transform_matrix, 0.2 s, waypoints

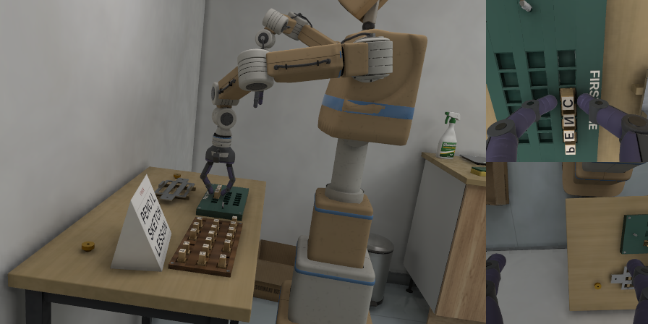R 354 -206 307, 0 0 -100, 0 100 0, 126, tips 0 -74 146, 0 74 147. L 412 138 45, 0 0 -100, 100 8 0, 21, tips 0 19 146, 0 -18 147. Base. Camera 170 1370 443, 13 -96 -23, -98 -16 11
right matrix: -1.000 0.000 -0.001 0.354 0.000 1.000 0.002 -0.206 0.001 0.002 -1.000 0.307; gripper: 0.126; thumb: 0.000 -0.074 0.146; index: 0.000 0.074 0.147
left matrix: -0.076 0.997 -0.003 0.412 0.997 0.076 -0.003 0.138 -0.003 -0.004 -1.000 0.045; gripper: 0.021; thumb: 0.000 0.019 0.146; index: 0.000 -0.018 0.147
base: 0.000 0.000 0.000

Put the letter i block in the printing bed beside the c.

right matrix: -1.000 0.000 -0.001 0.354 0.000 1.000 0.001 -0.206 0.001 0.001 -1.000 0.307
left matrix: -0.077 0.997 -0.004 0.411 0.997 0.077 -0.004 0.147 -0.003 -0.004 -1.000 0.069
